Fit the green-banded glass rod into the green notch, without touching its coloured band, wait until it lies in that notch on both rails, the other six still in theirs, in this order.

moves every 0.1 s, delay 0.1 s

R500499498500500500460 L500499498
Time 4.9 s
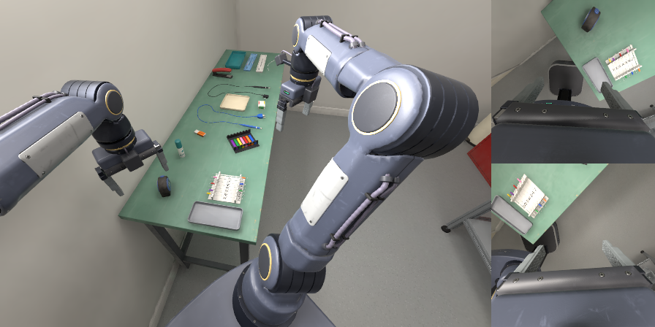C550 R531597377500600500576500565110e540535299 L429608330500600500576500565110e421541252

R496501498500499500460
R489504497501498501460
R477509496501496502500
R466514494502493502460
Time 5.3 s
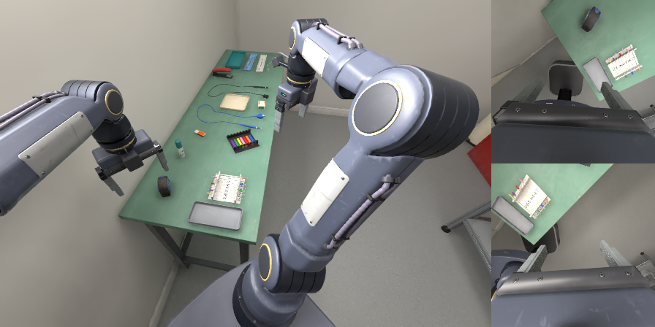C550 R528598377499600501575500566095e540535299 L429608330500600500576500565110e421541252

R459519494502491503460
R456521493502491503460
R455523493502490504460
R456524493502490504460
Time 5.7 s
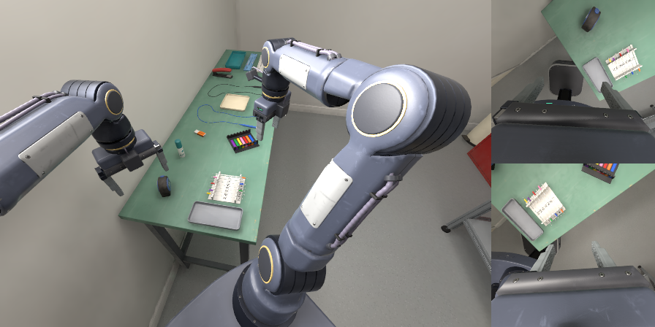C550 R510607375495600503565501576070e540535300 L429608330500600500576500565110e421541252

R457525493502490504460
R456526493502490504460
R458527494502490503468
R460528494502490503500
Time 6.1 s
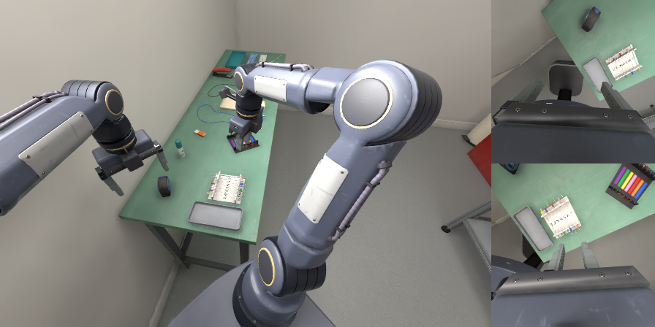C550 R491619372489599504553502585030e538536307 L429608330500600500576500565110e421541252

R460530493502490504500
R461530494502491504500
R462531494502491504500
R463533494502490504500
